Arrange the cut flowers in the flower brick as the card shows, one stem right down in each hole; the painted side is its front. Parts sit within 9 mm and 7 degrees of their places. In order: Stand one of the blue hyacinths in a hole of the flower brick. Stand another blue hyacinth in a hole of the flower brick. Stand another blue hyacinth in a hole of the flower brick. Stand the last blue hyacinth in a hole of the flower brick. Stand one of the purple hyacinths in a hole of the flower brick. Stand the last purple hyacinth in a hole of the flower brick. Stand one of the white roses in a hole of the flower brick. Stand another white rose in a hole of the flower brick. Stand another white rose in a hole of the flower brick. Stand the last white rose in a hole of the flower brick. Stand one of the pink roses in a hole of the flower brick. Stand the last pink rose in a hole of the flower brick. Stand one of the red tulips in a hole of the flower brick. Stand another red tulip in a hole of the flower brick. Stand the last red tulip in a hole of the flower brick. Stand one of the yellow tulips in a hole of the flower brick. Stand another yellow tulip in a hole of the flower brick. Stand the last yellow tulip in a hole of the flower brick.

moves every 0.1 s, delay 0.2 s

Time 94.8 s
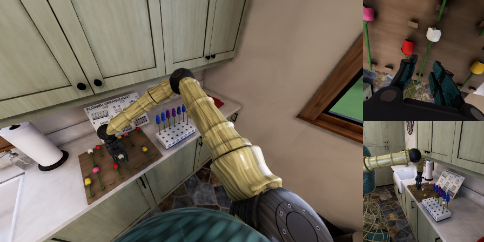C540 R404676356508599490577500564039e501556379

hold
hold
R501501501
hold
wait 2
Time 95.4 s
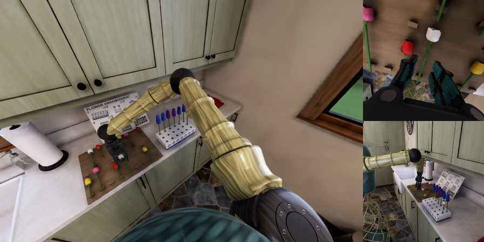C540 R404676356508599490577500564039e501557379

R500506500500500500483
R500514500
R500520500
R500521500
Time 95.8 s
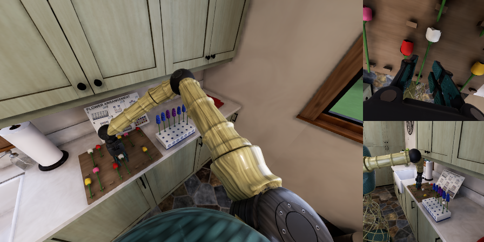C540 R404679356508599490577500564021e501558380

R500517499
R500511499
R501506499
hold
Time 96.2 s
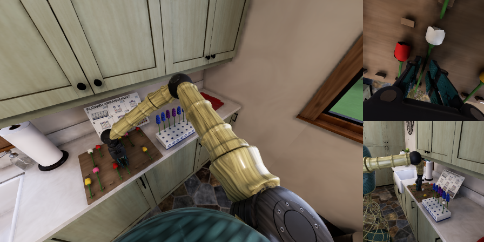C540 R404687356508599490577500564022e499563380

hold
R499499500500500500478
hold
hold
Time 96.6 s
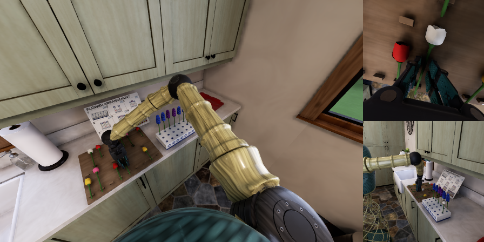C540 R404687356508599490577500564014e499563380

hold
hold
R500497499
R500492499502500501500
R501480499506500505500
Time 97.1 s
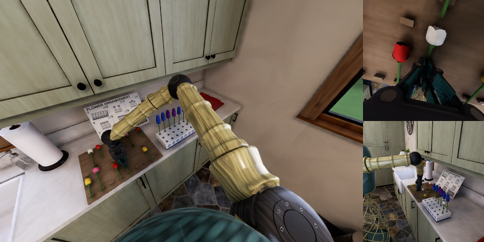C540 R404687356508599490577500564005e499563380

R502468498511500509500
R502465497513500511500
R503470497512500510500
R501483498507500506500
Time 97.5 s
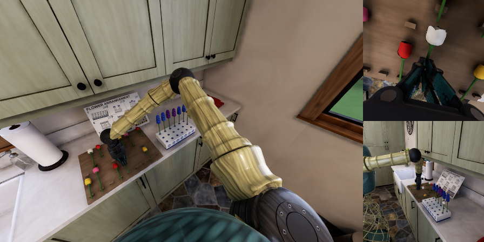C540 R405677355498600502577500564005e503548378

hold
hold
hold
R504497503502500501500
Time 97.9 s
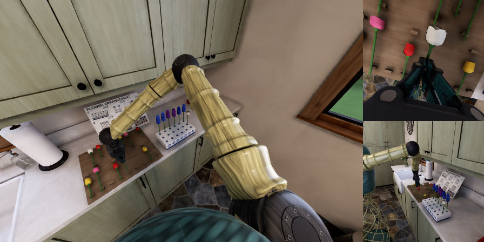C540 R405671355491599510577500564005e504543377

R510494508505500503500
R518491515508500507500
R525488522511500509500
R531486525513500511500e540485505
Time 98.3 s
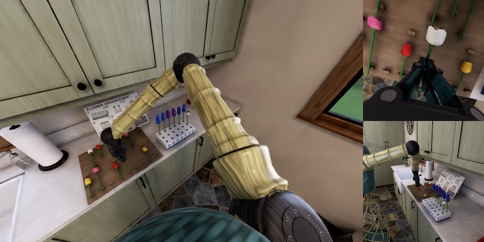C540 R408670358488598515577500564005e509539377

R533485525514500512500e546493507
R533485525515500512500e549500508
R534487525515500511500e552507509
R534488524515500511500
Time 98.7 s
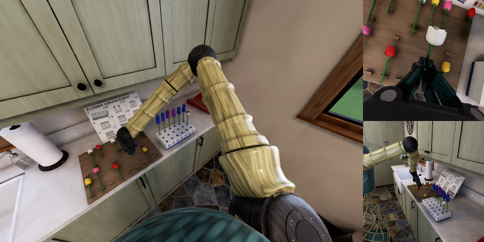C540 R421663369471590534577500564005e529535380

R535488524515500512500
R536489524515500512500
R538490525515500512500
R539492526515500512500
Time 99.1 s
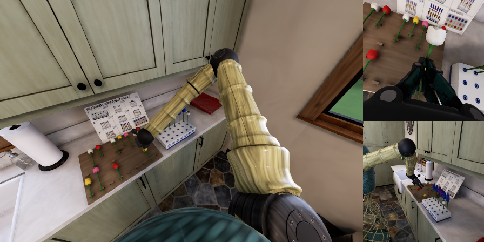C540 R438657381455571554577500564005e554542383

R541493527515501512500
R543494528514501512500
R545495530514500511500
R545496531512500509500
